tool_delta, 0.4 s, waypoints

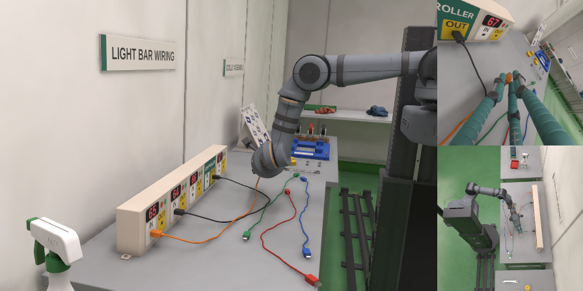R 156 362 1328, -5 40 92, -2 -92 40, 20. Base. Camera 442, 1 21 98, 100 -4 0

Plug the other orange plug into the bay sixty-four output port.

R570465403498550478490 B500500500
